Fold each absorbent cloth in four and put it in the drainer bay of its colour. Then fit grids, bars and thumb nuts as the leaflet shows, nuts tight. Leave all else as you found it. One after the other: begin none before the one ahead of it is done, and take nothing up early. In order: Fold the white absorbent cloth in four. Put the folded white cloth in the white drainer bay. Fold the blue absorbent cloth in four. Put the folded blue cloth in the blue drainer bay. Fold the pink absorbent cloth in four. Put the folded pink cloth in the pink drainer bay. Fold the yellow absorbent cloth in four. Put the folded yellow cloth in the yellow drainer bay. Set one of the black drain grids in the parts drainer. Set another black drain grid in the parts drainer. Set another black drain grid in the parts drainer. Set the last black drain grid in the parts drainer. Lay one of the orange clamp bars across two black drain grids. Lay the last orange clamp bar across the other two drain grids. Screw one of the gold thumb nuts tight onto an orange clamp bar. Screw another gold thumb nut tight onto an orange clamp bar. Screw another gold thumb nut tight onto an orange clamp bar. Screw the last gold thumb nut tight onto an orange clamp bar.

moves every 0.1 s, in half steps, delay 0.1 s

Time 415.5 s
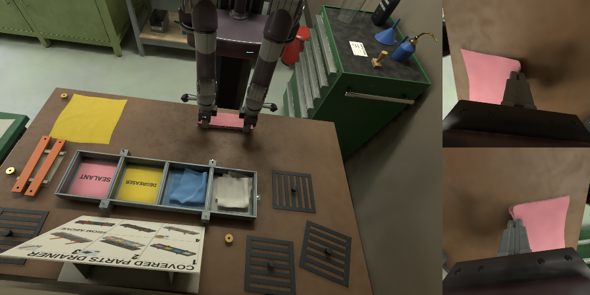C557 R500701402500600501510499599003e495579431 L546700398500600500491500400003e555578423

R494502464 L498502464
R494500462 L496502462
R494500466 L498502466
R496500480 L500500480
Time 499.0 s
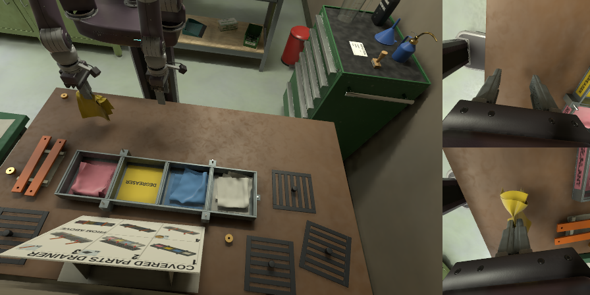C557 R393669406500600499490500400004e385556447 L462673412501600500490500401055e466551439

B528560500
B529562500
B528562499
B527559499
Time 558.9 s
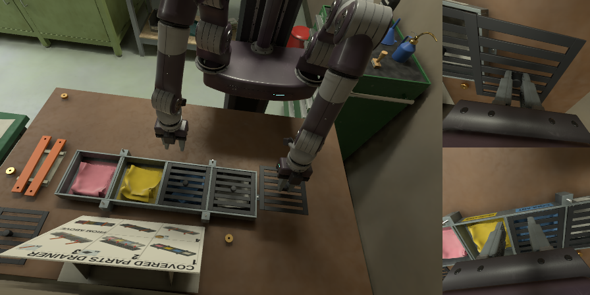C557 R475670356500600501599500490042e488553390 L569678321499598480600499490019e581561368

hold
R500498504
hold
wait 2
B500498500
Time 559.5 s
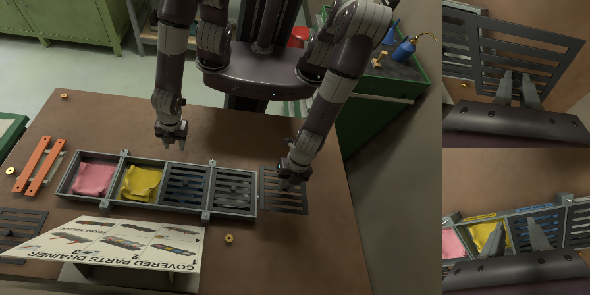C557 R475670356500600501599500490042e488553390 L569678321499598480600499490019e581561368

B500493500
B500484500
R496500502 L496498502 B500475500
B500467500
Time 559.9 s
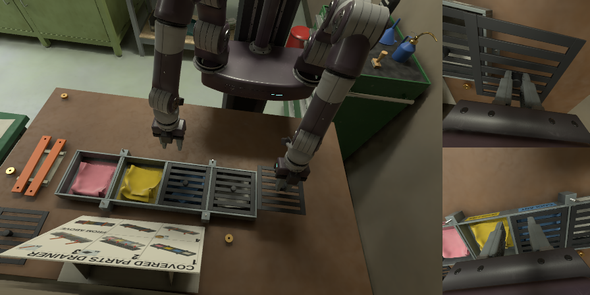C557 R470670357500600501599500490042e482553390 L564678322498598480600500490019e575561368

B500459501
B500453501
B500446500
B500440500
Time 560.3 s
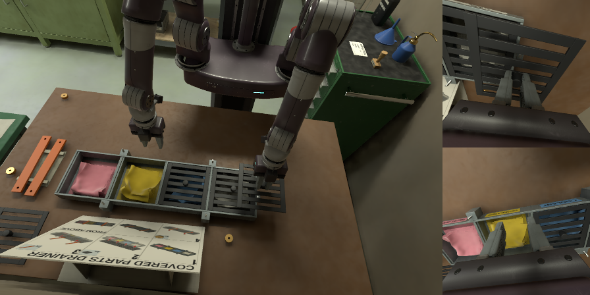C557 R450670359500600501599500490042e463553392 L545678324498598480600500490019e556561370

B499436500
B499432501
B500430501
B500427500
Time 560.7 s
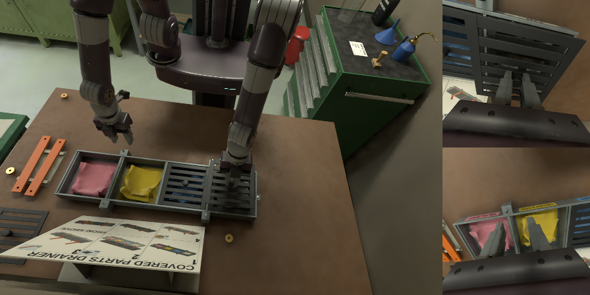C557 R422670361500600501600500490042e435553395 L517678327499598480600499491019e528561373

B500426500
B500428501
B500429501
B499431500
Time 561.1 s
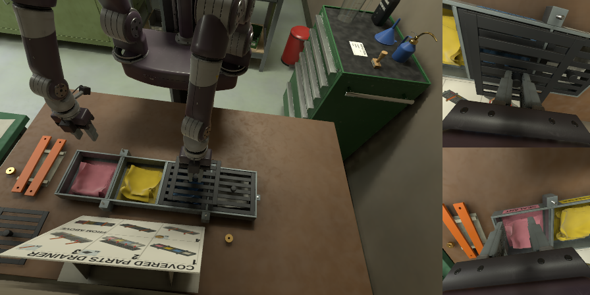C557 R391671364500600501600500490042e405553398 L486678330499598480600499491019e498561376

B500435500
B500439500
B500445500
B500450501
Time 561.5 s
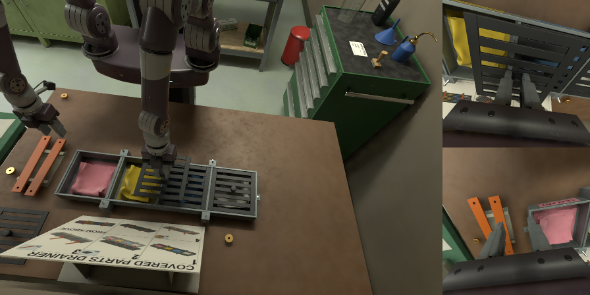C557 R366671367500600501600500490042e379553400 L460678332499598480600499491019e472561379

B500458501
B500466500
B500474500
B500482500
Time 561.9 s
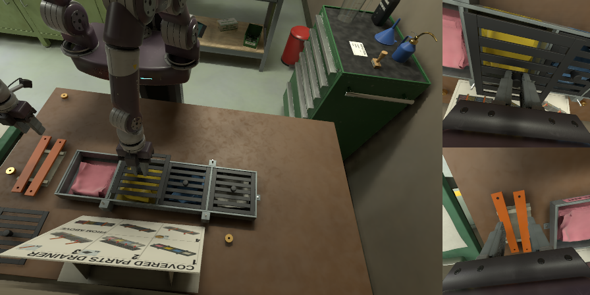C557 R351671368500600501600500490042e364553401 L446678334499598480600499491019e457561380

B500491500
hold
hold
hold
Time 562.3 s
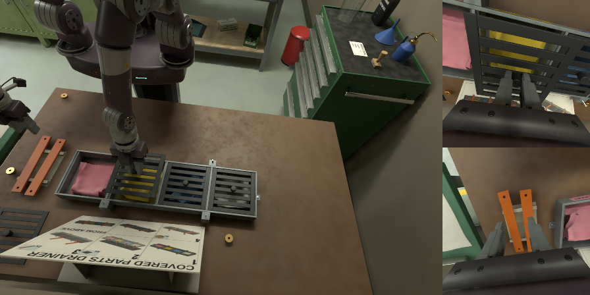C557 R349670368500600501600500490042e362553402 L444678334499598480600499491019e455561380

hold
hold
hold
hold
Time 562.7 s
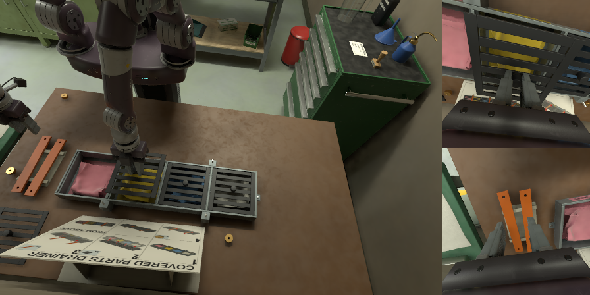C557 R349670368500600501600500490042e362553401 L443678334499598480600499491019e455561380

hold
L500506502
L498514502
L498518500
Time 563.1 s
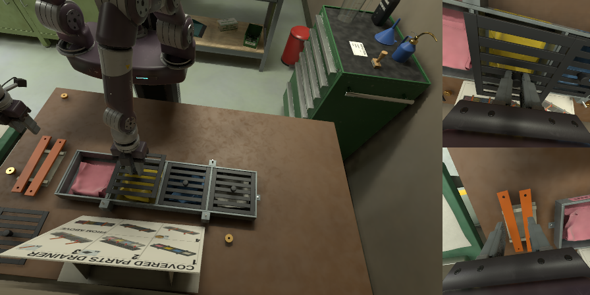C557 R349670368500600501600500490042e362553401 L443680334499598480600499491019e455562379

L498518500
L498518500
L498518502
L500518500498502502500
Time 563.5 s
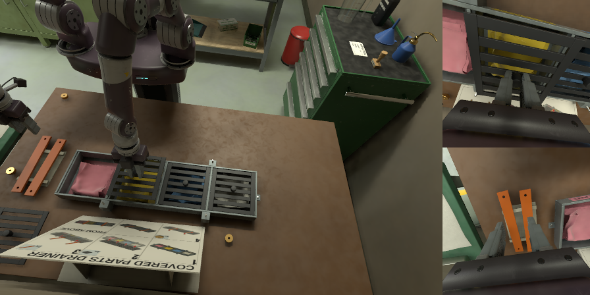C557 R349670368500600501600500490042e362553401 L443684333499598480600499491019e454566377

L500518500
L498518502
L498516502
hold
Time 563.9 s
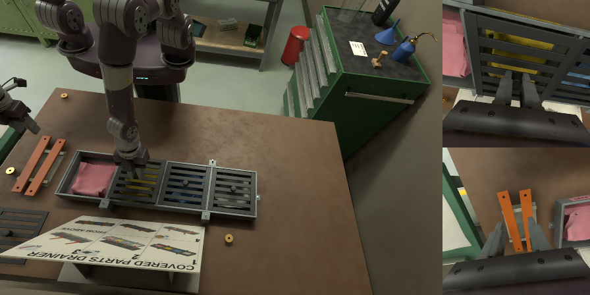C557 R349670368500600501600500490042e362553401 L442688333498598480600500490019e453569376

L500502502
hold
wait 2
L500500502
L498502502
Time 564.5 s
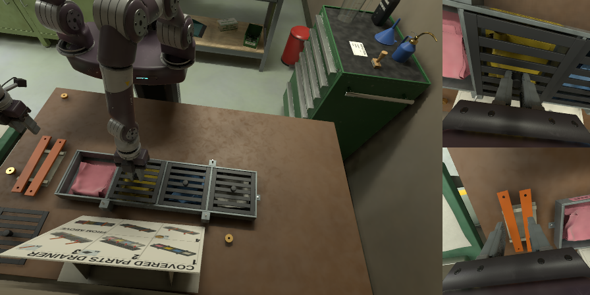C557 R349670368500600501600500490042e362553401 L442689333498598479600500490019e453570376

L498502502500498500500
L500502502
L500502502
L500502502
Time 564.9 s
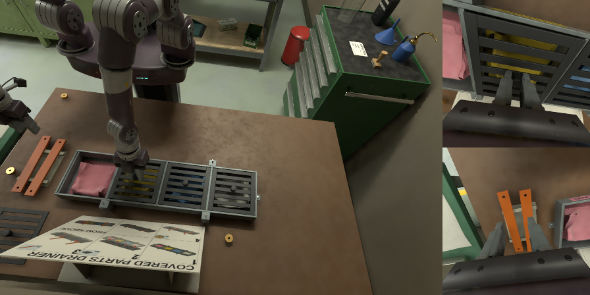C557 R349670368500600501600500490042e362553401 L442690333498598480600500491019e453570375

L500502502
L502502504
L502504504
hold
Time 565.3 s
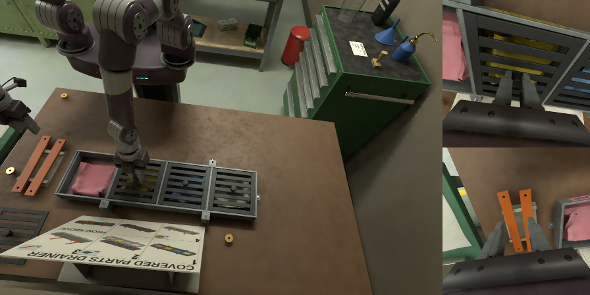C557 R349670368500600501600500490042e362553401 L442691333498598480600500491019e452571375

L500502502
hold
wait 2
R501500472496500500500
R501500444494500501500
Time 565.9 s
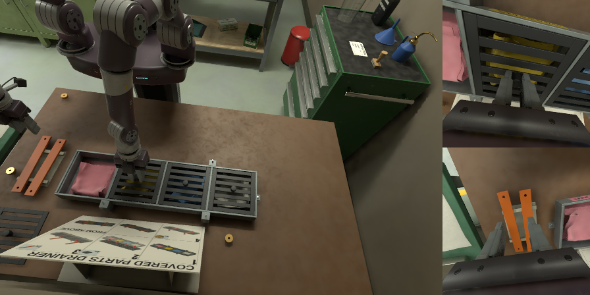C557 R349670368500600500600500490042e362553401 L442691333498598480600500491019e452572375

R501502432492500501500
R501504432492500501500 L502500500500500500519
R501504432492500501500
R502504434492498501500 L502496502500500500521
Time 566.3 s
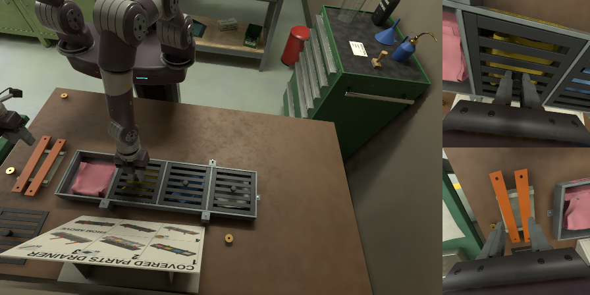C557 R349672353500600496600500490042e362558394 L442691333498598480600500491033e452572375

R500504438490498501500 L500482504
R500504438490500501500 L501466506
R500506440490500501500 L501454510
R500506440490500501500 L503450514
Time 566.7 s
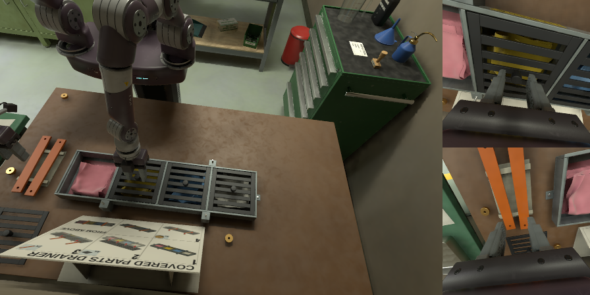C557 R349673339499600490600500491042e362563388 L442687334498598479600500491040e453567378

R503508443490500501500 L510456517502500500500
R503508443492500501500 L518466520506500499505
R501510444492500501500 L531472525508500499500
R499510446492500501500 L539476526508500499500
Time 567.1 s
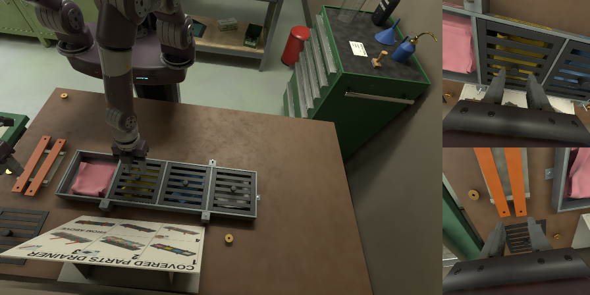C557 R349676327499599485600500491042e362569382 L444678337498598481600500491040e456559381

R501510448492498501500 L547478532508502499500
R501512450492498501500 L551480533508502499497
R501514450492500501500 L554484535508500499500
R499516452492500501500 L552488535508500499500
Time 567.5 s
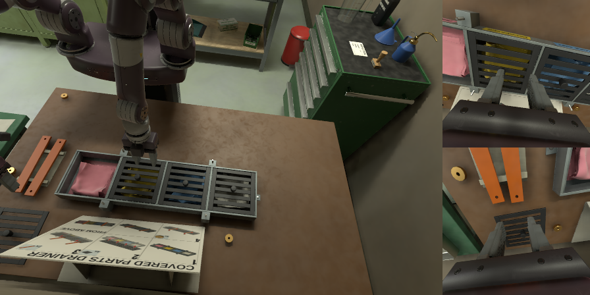C557 R349679316499598481600500492042e362576377 L454674343498599487600500490042e462554385

R499516452492500501500 L545492534508500499500
R499518452492500501500 L543494534508500497500
R500518454492500501500 L541496534508500497500
R500518456492500503500 L541496534508500497500
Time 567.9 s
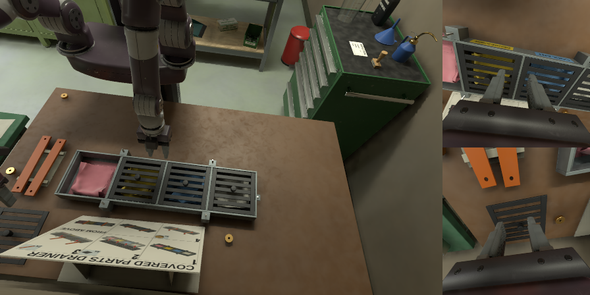C557 R349683305499597477600500492042e362584372 L463672350499600492600500490042e468552387

R500520458492500503500 L540496536508500499500
R500522458490500501500 L540496536508500499500
R500522460490498501500 L540498536508498499500
R499520464492498501500 L537498535508500497500
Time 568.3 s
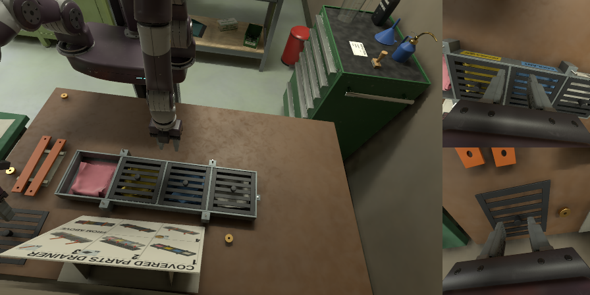C557 R349688296498596472600500492042e362594368 L472672357499600497600501490042e473550389

R500512478 L524498524
hold
hold
hold
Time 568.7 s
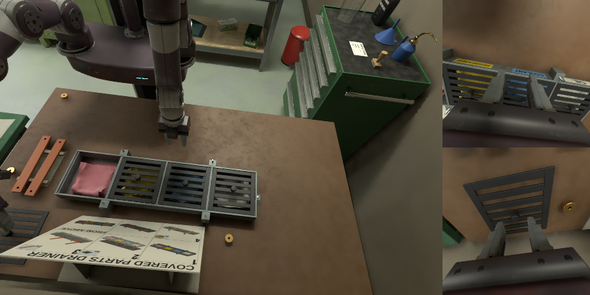C557 R349690292498595469600500493042e362597367 L476672361500600500600500490042e474550390

R498508500500500500503
R498518496
R497522494500502500495
R497522494498502500494
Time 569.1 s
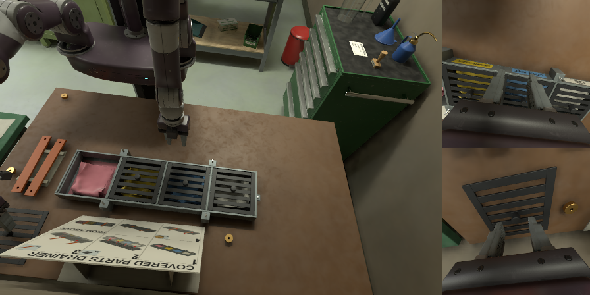C557 R349693291498595470600500493044e362601367 L476672361500600500599500490042e474550390

R497520494
R498520496
R498518496
R500518496
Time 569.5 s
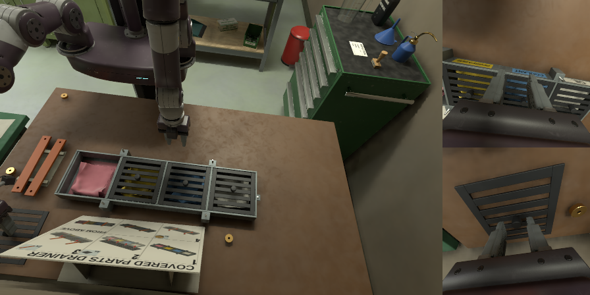C557 R348698290498595469600500492039e362607366 L476672361500600500600500490042e474550390

R500516496
R500514498500500500503
R500508500
R500502502500500500497
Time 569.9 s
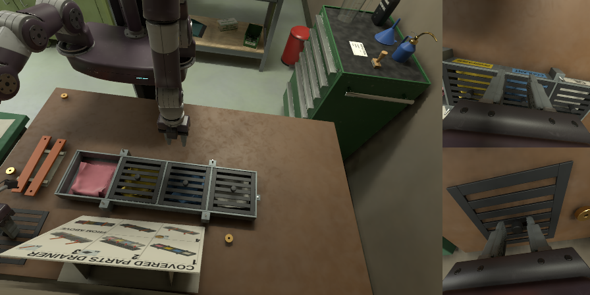C557 R348701289498595470600500492042e362612366 L476672361500600500600500490042e474550390

hold
R500496502498500500486
hold
hold
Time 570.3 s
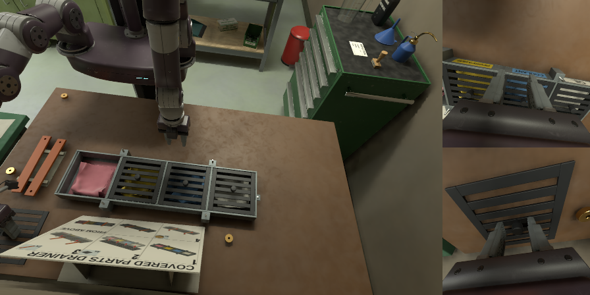C557 R348701288498595469600500492040e362611366 L476672361500600500600500490042e474550390

hold
R502498502500500500492
hold
hold
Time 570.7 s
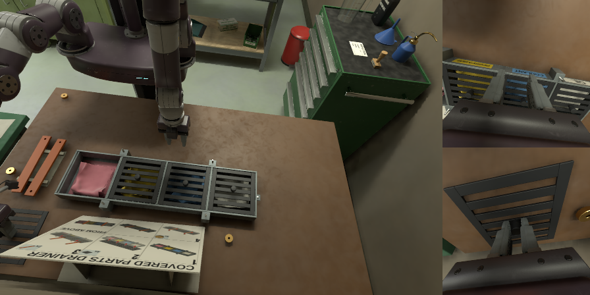C557 R348701288498595469600500492020e362612366 L476672361500600500600500490042e474550390

hold
R500498504500500500491
hold
hold
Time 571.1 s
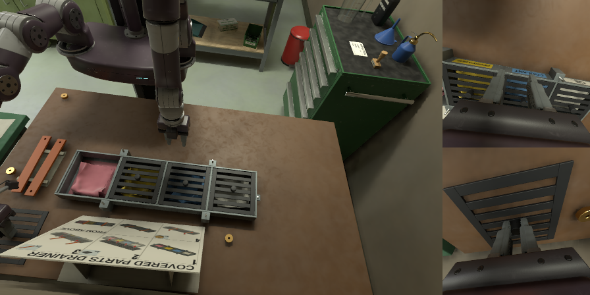C557 R348701288498595469600500492019e362611366 L476672361500600500600500490042e474550390

hold
R500498502500500500490
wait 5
R500484504
R501470506
R501462508
